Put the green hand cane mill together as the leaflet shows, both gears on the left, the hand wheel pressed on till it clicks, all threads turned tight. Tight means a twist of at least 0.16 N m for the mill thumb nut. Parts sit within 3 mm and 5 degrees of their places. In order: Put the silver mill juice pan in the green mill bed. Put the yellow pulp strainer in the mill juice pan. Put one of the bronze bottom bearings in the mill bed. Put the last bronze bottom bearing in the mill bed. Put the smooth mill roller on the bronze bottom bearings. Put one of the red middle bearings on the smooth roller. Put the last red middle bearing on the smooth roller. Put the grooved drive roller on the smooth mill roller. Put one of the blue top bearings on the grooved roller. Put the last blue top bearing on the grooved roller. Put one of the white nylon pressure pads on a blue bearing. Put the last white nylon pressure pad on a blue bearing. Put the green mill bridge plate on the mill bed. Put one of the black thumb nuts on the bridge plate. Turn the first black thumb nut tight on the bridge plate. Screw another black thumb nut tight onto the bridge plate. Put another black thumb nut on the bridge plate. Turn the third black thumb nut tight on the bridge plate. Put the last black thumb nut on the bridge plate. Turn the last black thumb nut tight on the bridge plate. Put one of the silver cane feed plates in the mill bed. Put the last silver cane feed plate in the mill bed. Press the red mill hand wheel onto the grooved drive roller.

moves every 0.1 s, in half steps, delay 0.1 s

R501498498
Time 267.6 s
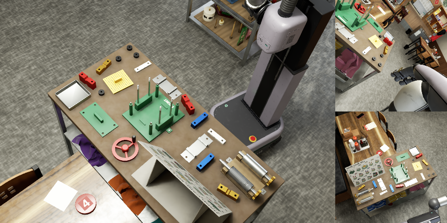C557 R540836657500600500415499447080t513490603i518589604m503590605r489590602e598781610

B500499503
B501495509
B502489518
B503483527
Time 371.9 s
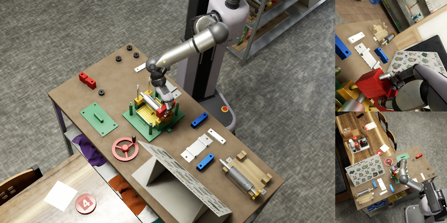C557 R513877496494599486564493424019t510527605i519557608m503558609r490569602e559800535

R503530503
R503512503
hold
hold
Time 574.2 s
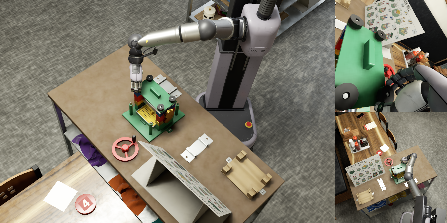C557 R482865517500600500503500400033t513516605i518563605m503562605r490563602e549802545

Rt500506500i500495500m500495500r500495500
Ri500495500m500495500r500495500
R503498500t500501500i500495500m500495500r500495500
Rt500502500i500499500m500499500r500494500
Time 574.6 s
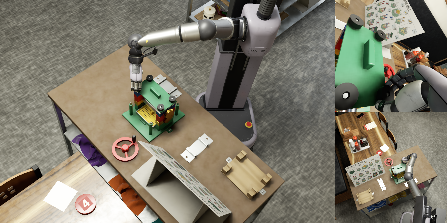C557 R482865517500600500502500400025t513520605i518558606m503558606r490557602e549802545

Rt502519494i500491497m500495498
Rt504536484i499482493m500491496
Rt506545474i499476489m501487494
R501498498500502500500t505543475
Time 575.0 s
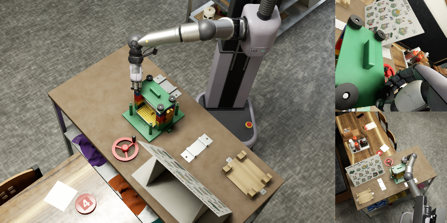C557 R482865517500600500502500400021t513523604i518557605m503557605r490552602e549802545

R500498497500514500500i499474489m501485494r500499500
R498498499499530502500
R498498499499542502500
R494498500499548502500
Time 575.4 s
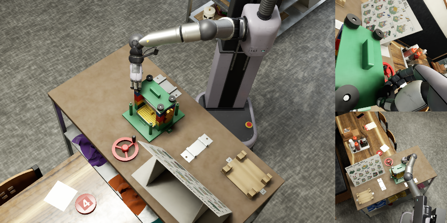C557 R482865517500600500492500400021t512523604i518556605m504558605r490551602e552801543

R492498501500548500500
R492498501500548500500
R490498502502550501500t510542475i498475489m500484493e534498482
R490498502500550503500
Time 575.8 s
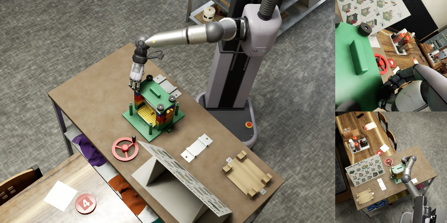C557 R482865517501600500461500408020t508524604i520555605m504558605r490551602e558801540

R492498504500550503500
R493498502500550503500
R492498504502550501500t514541475m501484493
R493498505500548500500
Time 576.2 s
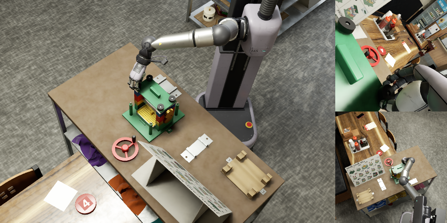C557 R482865517500600500439500421019t506524604i522554605m503558605r490551602e565802536

R492496506499534502500
Rt517542475m500483493
hold
R492498506502504501500
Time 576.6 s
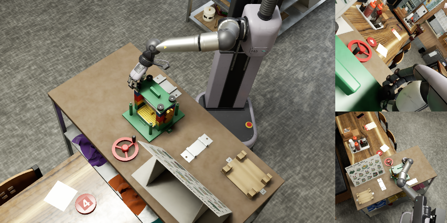C557 R482865517500600499427500432019t506524604i522554605m504558605r490551602e568803534

Rt518542474i495476489
hold
R492498506500506500500
R491498508500520500500
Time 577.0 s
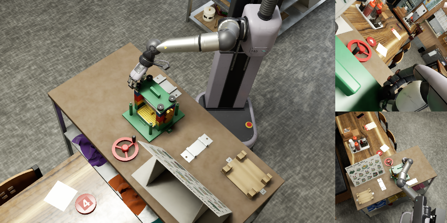C557 R482865516500600500427500432020t506523604i518555605m503558605r490551602e568803534

R491498511502534501500t519543473i499475489
R492498509502532501500
hold
R500496503t517543472i500472487m500490495
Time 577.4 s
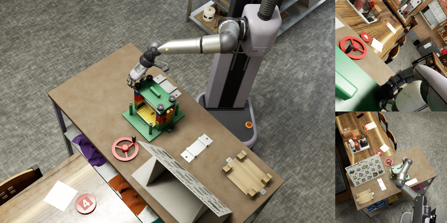C557 R480865518500600500418500443018t512524604i516557605m504551603r490551602e571806532

Rt512542473m500498499
Rt509538476i502473488m500499500
R504492483499500502500t506536478i503474489m500500501
R504476483
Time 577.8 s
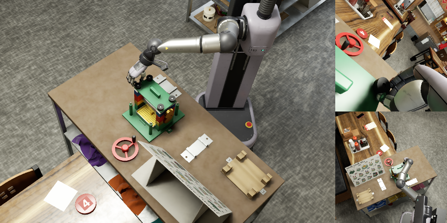C557 R480865520500600500416501445010t519528603i514556605m504544600r490551602e571806532

R506460481
R506458481t501537477i503475489
hold
Rt499522485i502480491m500495499r500495500
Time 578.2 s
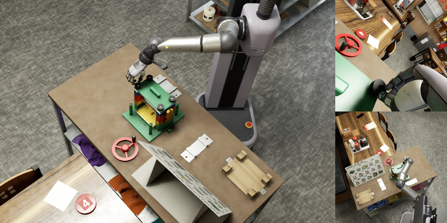C557 R481860518500600500417500445000t520544597i515548602m504544601r490551602e572805532

hold
Rt494487508i502504503m500505505r500497500
Rt494490507i502500501m500503505r500495500
Rt494492506i502498501m500502504r500495500
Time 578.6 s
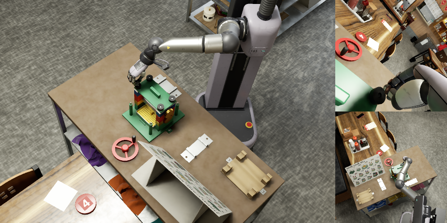C557 R481860517500600500417500445000t517542600i516550605m503544603r490547602e572805532

Ri501495500m500497501
Ri500495500
Rt500501500i500494500
Rt500490500i500506500m500510500r500511500
